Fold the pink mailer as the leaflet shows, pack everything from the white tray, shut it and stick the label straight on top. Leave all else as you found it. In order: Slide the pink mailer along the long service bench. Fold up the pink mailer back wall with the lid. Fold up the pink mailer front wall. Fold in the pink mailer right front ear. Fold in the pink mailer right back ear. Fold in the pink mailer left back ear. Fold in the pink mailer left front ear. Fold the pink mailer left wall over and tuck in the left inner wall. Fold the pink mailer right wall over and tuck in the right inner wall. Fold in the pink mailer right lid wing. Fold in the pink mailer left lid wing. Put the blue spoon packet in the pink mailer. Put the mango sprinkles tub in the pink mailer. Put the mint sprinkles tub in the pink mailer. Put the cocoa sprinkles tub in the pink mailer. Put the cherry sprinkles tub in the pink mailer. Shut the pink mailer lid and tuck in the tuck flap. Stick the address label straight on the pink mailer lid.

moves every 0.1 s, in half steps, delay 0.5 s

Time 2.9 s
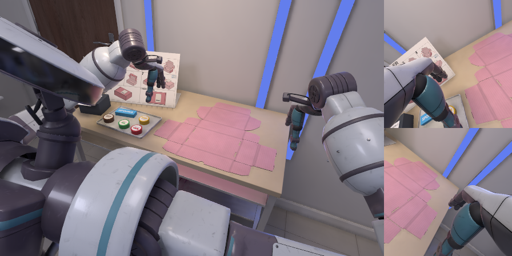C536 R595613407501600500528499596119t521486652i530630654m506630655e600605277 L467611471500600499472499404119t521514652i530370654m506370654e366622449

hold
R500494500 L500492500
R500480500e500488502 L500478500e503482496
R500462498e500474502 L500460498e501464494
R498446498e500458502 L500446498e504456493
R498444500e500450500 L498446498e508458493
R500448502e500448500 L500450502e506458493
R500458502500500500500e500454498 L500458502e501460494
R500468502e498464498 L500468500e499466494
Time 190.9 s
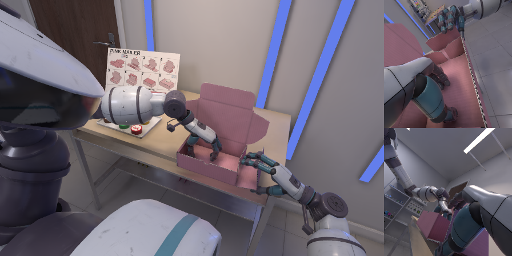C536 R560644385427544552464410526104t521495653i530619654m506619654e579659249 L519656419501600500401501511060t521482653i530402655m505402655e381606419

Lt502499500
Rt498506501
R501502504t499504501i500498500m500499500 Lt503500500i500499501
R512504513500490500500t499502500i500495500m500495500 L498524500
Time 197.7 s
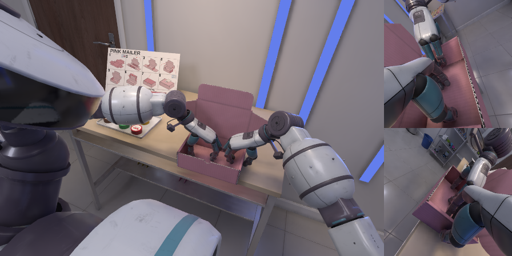C536 R555651409507598519407499536032t522531653i529583654m506584653e601627288 L519656419501600501401501511060t521482653i530402655m505402655e381606419

Rt501521494i500492498m500497499
R495502505500500500500t501521494m500497500 Li499501500
Rt501522494i500492498m500497500 Li499500500
R495502505498500498500
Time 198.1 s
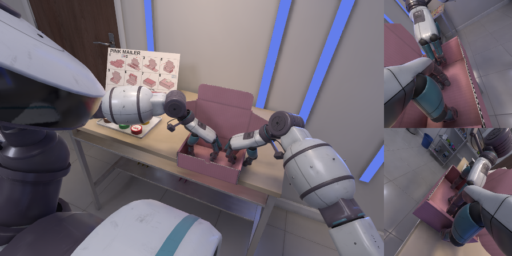C536 R555651409507598519407499536024t523534653i530578653m506580653e601626288 L519656419501600501401500511059t521482654i530403655m505402655e381606419

R497506504497500495500t501523493i500490497m500497499 Lt505495500
R497508504495502493500t501524493
R497508504496502491500i499489497 Li500499501
R499508504496502491500t502524492
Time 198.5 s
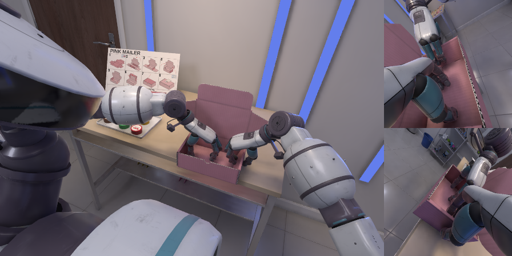C536 R555651409507598519407500537019t522536652i530576653m506576652e601626288 L519656419501600501401501511060t522483653i530404654m505402655e381606419

R499510504496500491500 Lt505495501
R502510502496500491500 Li500499500
R504510503495502493500
R504510503495502493500 Li500499499
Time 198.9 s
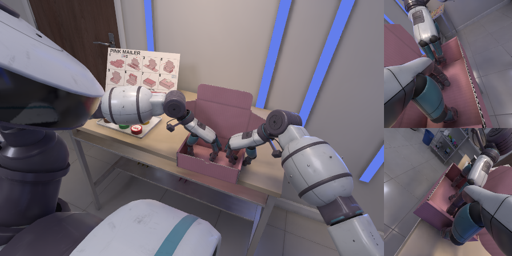C536 R555651409512598517407504538018t522537653i530576653m506576652e601626290 L519656419501600501401501511060t522483653i530403654m505402655e380606419

R506512501496502491500 Lt504495500
R506512501496502491500 Li500499500
R508512502496502491500 Lt504496500
hold
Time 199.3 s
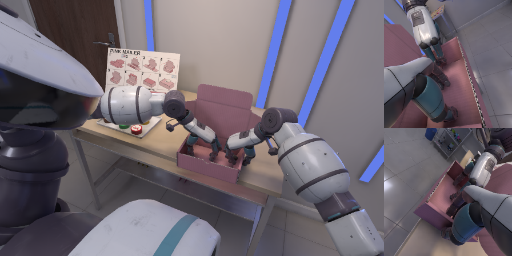C536 R555651409517597515408510538019t522537653i529576653m506576652e601625291 L519656419501600500401501511059t522482654i530403655m505402655e380606418

hold
hold
hold
Li500501500
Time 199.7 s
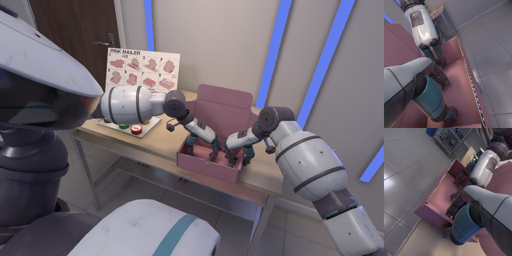C536 R555651409521597513409514539019t522537653i529576653m506576652e601624293 L519656419500600501401500511059t522481654i530402654m505402655e381606419

hold
Lt503497500
Rt501524492i500490497m500495499
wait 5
Li501500500
R510510502498500500500 Lt503496500
R510506502501498506500
R510502500504496511500
R510498500507494516500
R508496502507496518500m501494497
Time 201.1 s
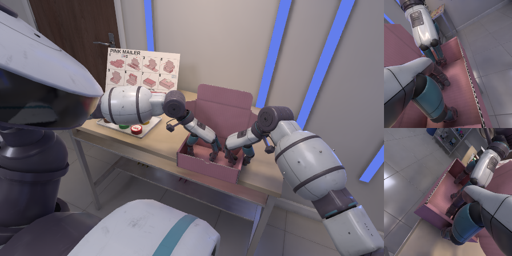C536 R555651409522597513409515539019t522537653i529576653m506577652e601624293 L519656419501600501401501511059t522482653i530403655m505402655e381606419

R508494502507496518500 Li500499501
R506494501505496513500t501523493i500485496m501491497
R506494501502498509500 Lt502495500
R504496501501500504500 Lt502494500i500498500
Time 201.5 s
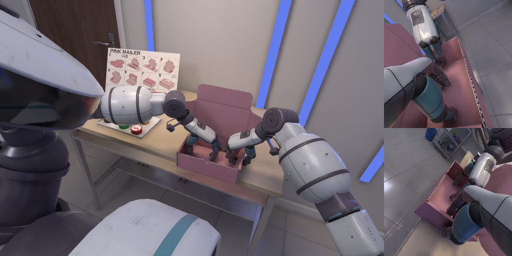C536 R556651408514598516407507537019t522538653i529577654m506577653e601625291 L519656419501600500401501511060t522482653i530403654m505402655e381606419

hold
R504498501
Li500498500
Ri500484494m500490495
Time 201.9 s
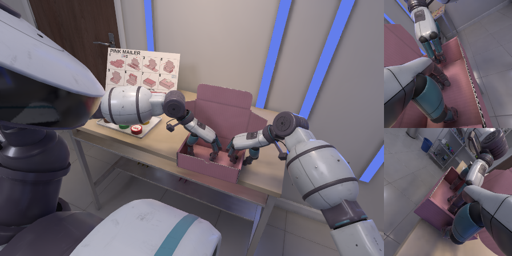C536 R556650408502598521406495534017t522540653i529578655m506577653e601627287 L519656419502600500401502511060t522483653i530403655m505402655e380606418

hold
Lt501495501
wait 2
R495500505498500498500t500511497i500492498m500495498 L500530500497500493500
R488504508496500491500t500499500i500499500m500499500 L500530500496500489500
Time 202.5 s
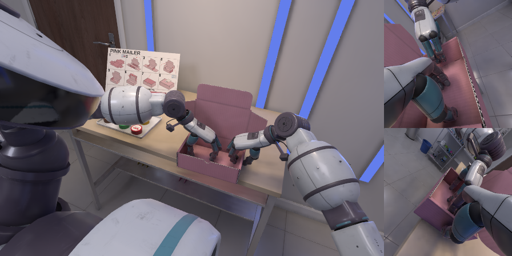C536 R556650408501598521406494534017t522540653i530578655m506577654e601627287 L519656419501600500401501511059t522482653i530402654m505402655e380606418

R484504509493502484500i500501500m500501500 L498530500496500489500i500500501
R484506509488504479500i500502500m500502500 L498530500497500487500t502494500i500501500
R486508509485506474500t500503499i500502500m500503500 L498530502495500485500
R488510508483506472500i500502500 L498532502495500485500t502494499
R490510508485504472500t500502498i500506500m500505500e496478546
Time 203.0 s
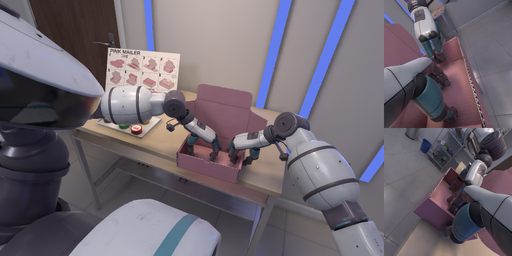C536 R556650408502598521406495534017t522539653i530578655m506577654e601627287 L519656419501600500401501511060t521482654i530401655m505402655e380606418

R492510509487504475500t500501499i500507500m500506501
R494508507488504479500t499502499i500507500 Lt502495500
R495506505487502483500t499503499i500503500m500503501
R497506504492502488500i500499500 Lm501500500
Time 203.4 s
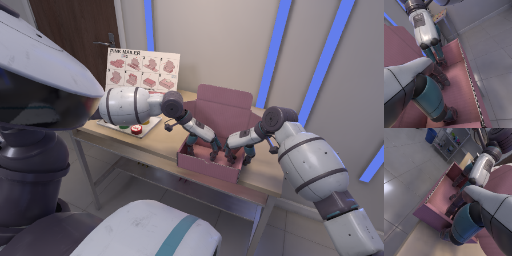C536 R555650409517598514408511537026t522532654i530579655m506578653e600625294 L519655419505600498401506511060t521482654i530402655m505402655e378608418

Rt499505499m500502500 Lt502495501
Rm500499500
Rt500507499i500497499m500497499
Rt501512498i500494499m500495499 Lm500499500
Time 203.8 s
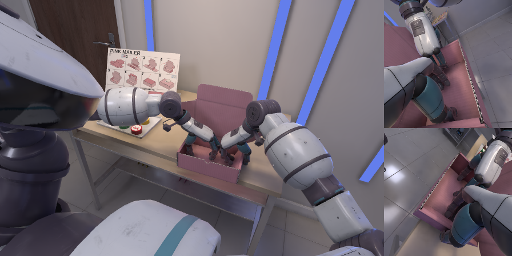C536 R554651410534594504413530538037t522528654i530587655m506584654e599621302 L519655419507600497401507511059t521481653i530402655m505402655e377608417

R498504502496500497500t501520496i499489498m500493498
R500504500t502526493i499487496m500493497 Lm500499500
R500504500497500495500m500493498
R500504500495500493500m500492497
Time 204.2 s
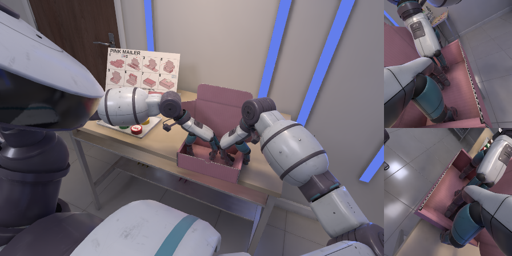C536 R554652410538592502414535538037t522529653i530586655m506586654e599620304 L519655419507600497401507510059t522481653i530402655m506403655e377608417

R500504502495500493500t501521494
R502506502495502493500
R502508500496502491500
R502506500494502491500
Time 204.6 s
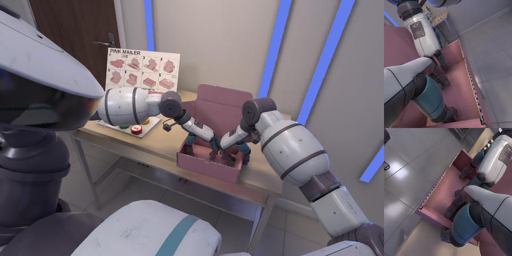C536 R555651409538592501414535538029t522533652i529582654m506583654e599620304 L519655419507600497401507511059t521482653i530402655m506402655e377608417

R504506501
R504506501495500493500
R504506501t501517496
R504506501
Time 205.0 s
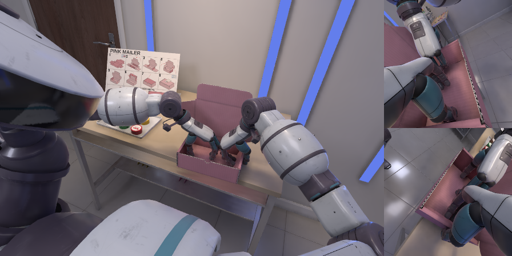C536 R555651409540592501415537538026t522535652i529581653m506583653e599620305 L519655419507600497401507511059t521481653i530402655m506402655e377608417

Lt501496501
Rt501517495i500487497m501490497
R502506502
hold
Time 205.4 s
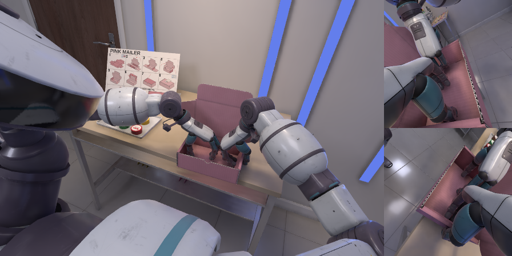C536 R556652409542591500416539537023t522538651i529581653m506582653e599619305 L519655419507600497401507511059t522481653i530402655m506402655e377608417

Rt501516496i500488497m500491498
hold
Rt501516496
Rt502518495i500489496m500492497 Lt502496500
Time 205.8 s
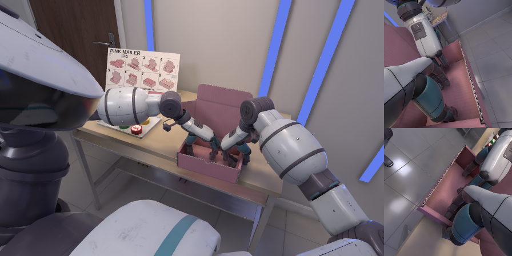C536 R556652409543590499416540537020t522540651i529580653m506581653e599619305 L519655419507600497401507511059t521481654i530402655m506402655e377608417

Ri500489496m500492497
hold
hold
hold
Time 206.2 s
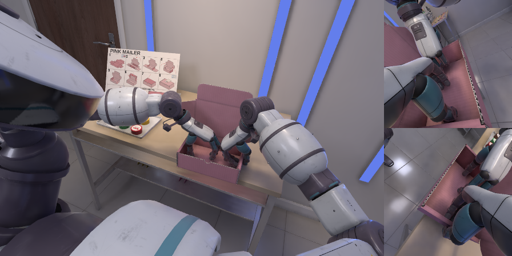C536 R557652408544590499417541537015t521541651i529576653m506577653e599619305 L519655419507600497401507511059t521482654i530402655m506402655e377608417

hold
hold
R499510504498502498500i501492498 Lt502495500
R499514504
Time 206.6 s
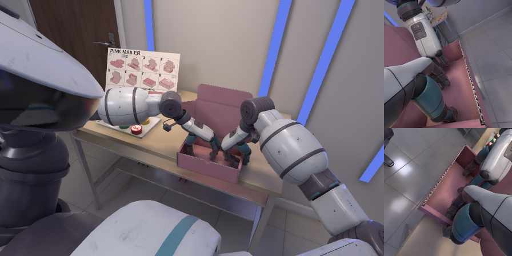C536 R557652408544590499417541537012t521543651i529574652m506575653e599619305 L519655419507600498401507511060t521482653i530402655m506402655e377608417

R499516504t502517494i500491497m501494498
R502520502500500502500 Lt502496500
R504522501502500509500
R504520501503498513500t502518495i500493498
R506518501505498515500m500496499
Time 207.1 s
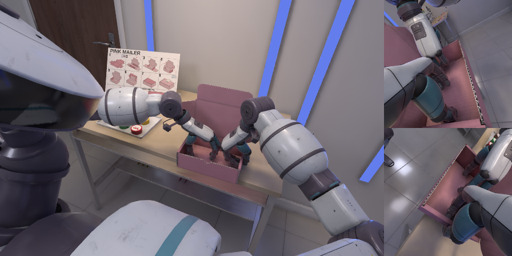C536 R557652408544590498417541537009t521544651i529573652m506574652e599619305 L519655419507600498401507511059t521482653i530402655m506402655e377608417

R508516502505498515500
R506516501505498515500t503519494i500492498m500495499 Lt502497500
R506516501503498513500
R505516503500498508500
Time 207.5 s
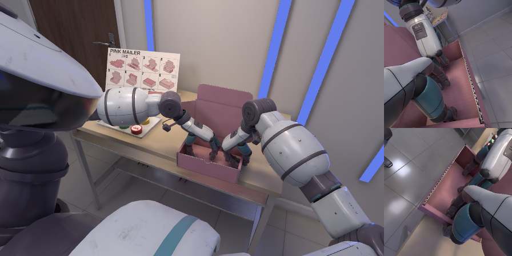C536 R557653408541591500415538538007t521544651i529571651m506572652e600620303 L518655419507600498401507511059t521481653i530402655m506402655e377609417

R504516503
Lt503497501
hold
hold
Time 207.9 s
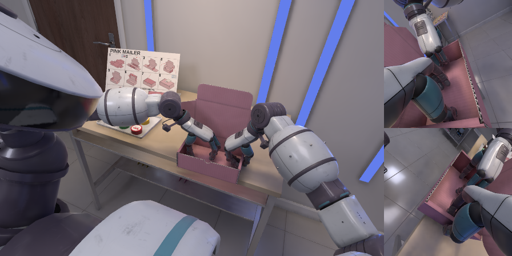C536 R557653408530595505411526538005t521545651i530570652m506571652e601622298 L518655419507600498401508511059t521481653i530402655m506402655e377609417

R502512502 L498504500
R503508507 L497478505
R510508519500504500500t503519494i500491497m500494498 L506474522t501499501
R516508532500506500500 L513484535499502496500t498502500e511490504
R519510539500506500500 L520498541498504498500t498503500
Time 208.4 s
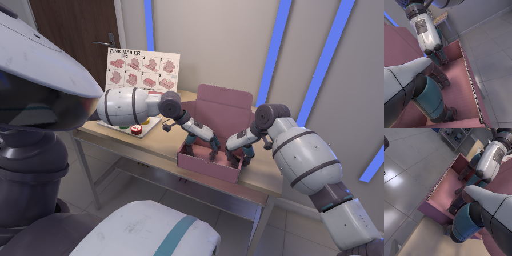C536 R557653408527596506410523537005t521545651i530570652m506571652e601622297 L519655419507600498401508511059t521482653i530402655m506402655e377609417

R520510541500508500500 L521502545500504498500
R520510541500508500500 L519504545500504500500
R518510541500508500500 L519502545
R518510541500508500500 L520500543500502500500
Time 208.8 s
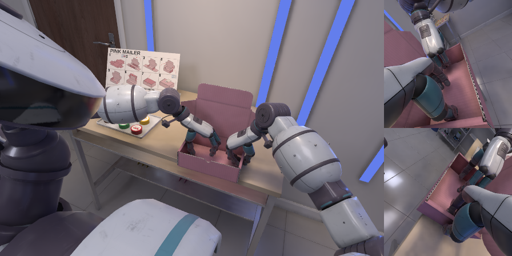C536 R558652410527596506411523539005t522546652i530571653m506571653e601622298 L519652422510599497401510511057t523479654i530402655m506402655e376608417

R519510539500508498500 L518502541500504500500
R513510525 L511502525
L504502509
hold
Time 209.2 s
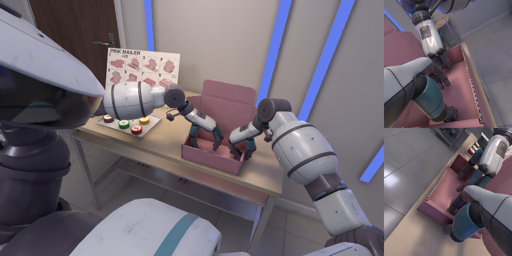C536 R562652419526596504412522543005t522546652i530571653m506571653e598622304 L523652431510599496402511514059t522481654i530402655m506402655e381607418

hold
Rt502515495i499492497m500494498
Rt501505498i500497499m500498499
Rt500499500i500501500m500501500
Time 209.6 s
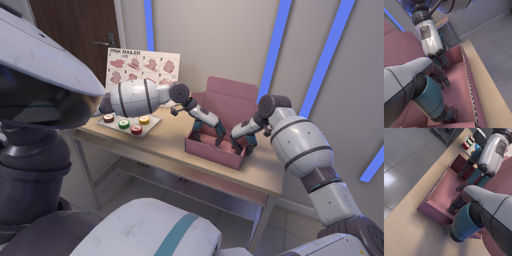C536 R565652425527596503414522546005t522546652i530571653m506571653e596621309 L526652438510599495402511516059t522482654i530402655m506402655e387608419

hold
Ri500501500m500501500
Rt500499500i500501500m500501500
Rt500497500i500503500m500503500
Rt500491501i500509501m500509501
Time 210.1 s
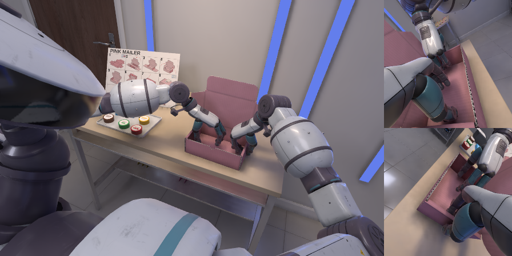C536 R565652425527596504414522546006t521545652i530571653m506571653e596621309 L526652438510599496402511516059t522482654i530402655m506402655e387608419

Rt500490501i500512501m500510501
Ri500508501
Ri500503501
hold
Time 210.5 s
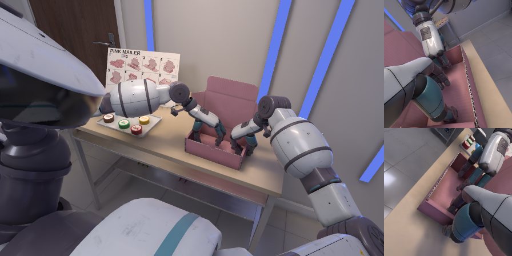C536 R565653425527596503414523547010t521543652i530573653m506573653e596621309 L526652438510599496402511516059t522482654i530402655m506402655e387608419

R500500500500500502500i499502501
R498498500504498509500
R494496499507494516500
R497492495508494518500e506506481
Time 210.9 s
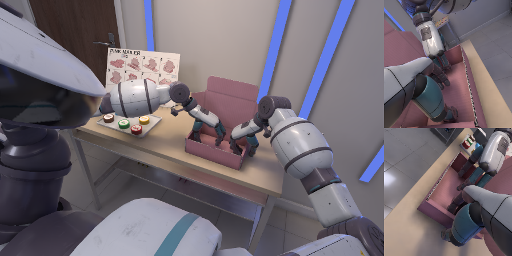C536 R565653425527596503414523547029t521533653i530583654m506583654e596621309 L526652438510599496402511516059t522482654i530402655m506402655e387608419

R501488496509496516500i500499500
R503486496507498516500
R503488496505498513500
R502492498504498509500
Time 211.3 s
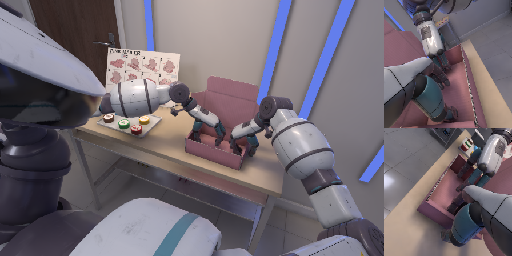C536 R564653425523597505413518546031t521533653i529584655m506584654e596622308 L526652438510599496402511516059t522482654i530402655m506402655e387608419

hold
hold
hold
hold
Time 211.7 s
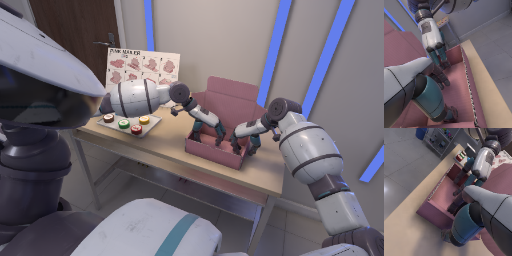C536 R564650424511599511410505544031t521533653i529584655m506584654e597623304 L526652438510599496402511516059t522482654i530402655m506402655e387608419

hold
R500500498
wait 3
R500472500
R500444498502500502500
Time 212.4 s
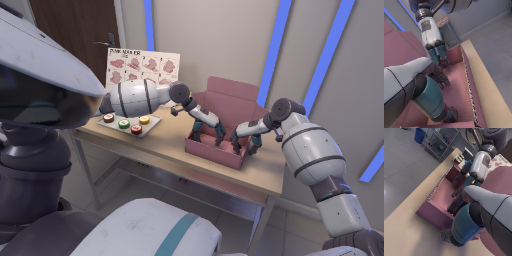C536 R564650424508599513410502543031t521533653i529583655m506584654e597624303 L526652438510599496402511516059t522482654i530402655m506402655e387608419

R501432496
R500440492501500504500
R509462486498500518500
R523486478497498532500
R530500474496498540500
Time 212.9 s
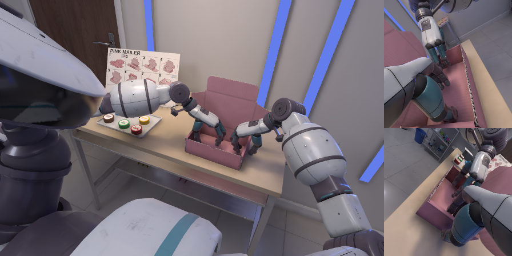C536 R564648424508599513410502543031t521533653i529583655m506584654e598623303 L526652438510599496402511516059t522482654i530402655m506402655e387608419

R528502473496498540500
R518502483499498526500e501510484
Re504500493
Le498492502
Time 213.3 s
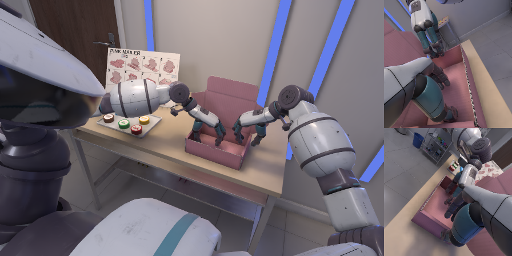C536 R564635422502599513410496543031t521533653i529583655m506584654e599620303 L526652438510599496402511516059t522482654i530402655m506402655e387608419

hold
hold
R500508498
R500512498
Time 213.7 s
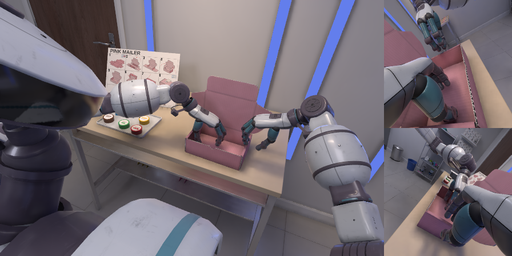C536 R568635417477597512413474542031t521533653i529583655m506584654e599624298 L526652438510599496402511516059t522482654i530402655m506402655e387608419

R500520498
R502526498
R500530500
R500536500496500497500m500500501
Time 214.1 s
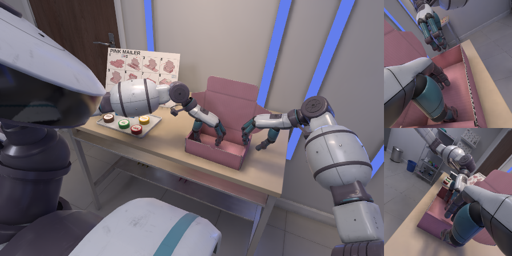C536 R568635417477597512413474542031t521533653i529583655m506584654e599624298 L526652438510599496402511516059t522482654i530402655m506402655e387607419

R498534502493500492500m500499502
R497530504489500485500i501501500m500499503
R495530503487500483500
R497530504487500483500m500499504
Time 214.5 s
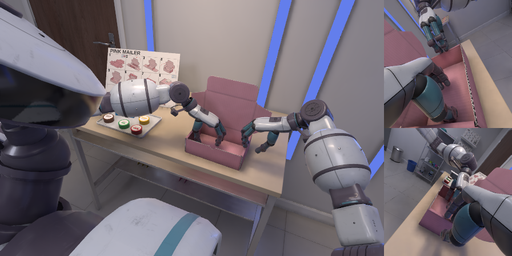C536 R568638417476596512413474542031t521533653i529583655m506584653e599625297 L526652438510599496402511516059t522482654i530402655m506402655e387607419

R500530502490500488500
Rm500500505
Rm500502505
Rm500504506
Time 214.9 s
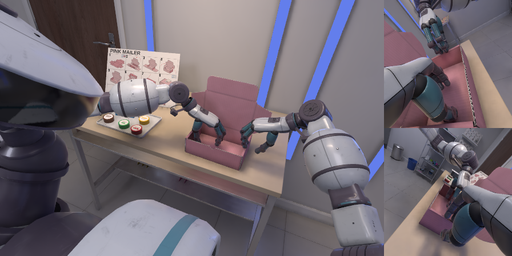C536 R568639417480597511412477542031t521533653i529583655m506584652e599625298 L526651437510599496402511516059t522482654i530402655m506402655e387607419

R504528501 Lt500502500i500499500m500499500
R502500500m500506506 L511502504503506505500t500505500i500495500m500495500
R509470498494500501500m499506506 L520500504506512509500t500508500i500492500m500492500
R536450485505502515500m499505503 L524496501506516511500t500510500i500490500m500490500
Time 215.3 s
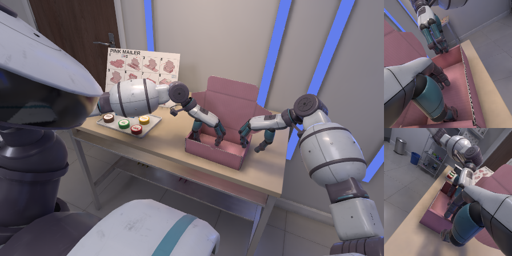C536 R567638417486599509411484543029t521533653i530584655m506581652e599623300 L526651437510599496402511516059t522482654i530402655m506402655e387607419

R565440471516506532500m500500498 L521496498506514511500t500511500i500489500m500489500
R584452470520508541500m500498496 L522496494504508509500t500512500i500489500m500489500
R593468485522506543500e500518469 L522502492t500512500i500489500m500489500
R596488508522506541500m500499498e492518498 L519506496500500500500t500511500i500491500m500489500
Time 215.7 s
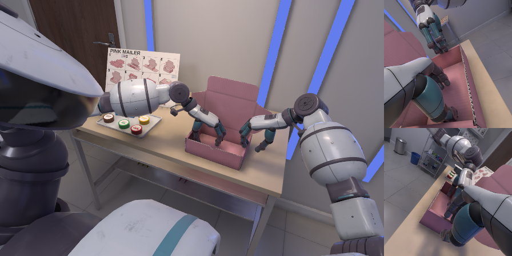C536 R567637417487599508411485543030t521533653i530584655m506582656e600622300 L526652438509600497402510517063t522483654i530401655m506400655e388606419

R594502530521508537500e484516529 L519508498t500510499i500494501m500490500
R581506552516506530500e479502563 L519504496t500509498i500491499m500490500
R565504569510504520500 L520504494
R537504587506502509500 L518504493
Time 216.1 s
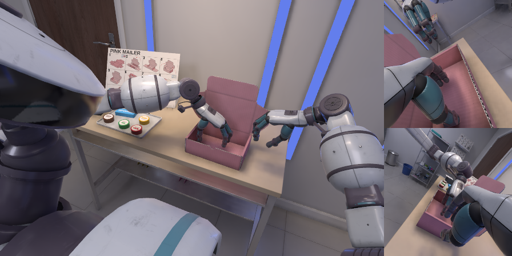C536 R578626413469593517417464543032t521533653i530584655m506585656e601623294 L531651437502600500404502527089t522497654i530387655m506387655e397603421

R509502596 L517504495
R464500584 L511504496
R436498562498502498500
R450498533
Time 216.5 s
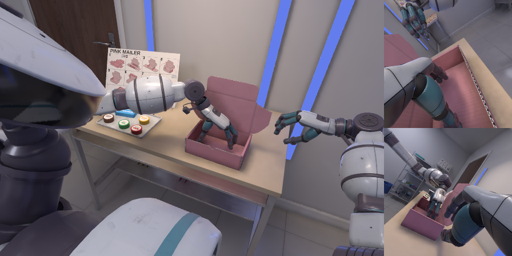C536 R597624419446578532433437539031t521533653i530584655m505584654e598625299 L535652436502600500404502527116t521510653i530375655m506373655e401604421

hold
R500500500
R500502500
hold
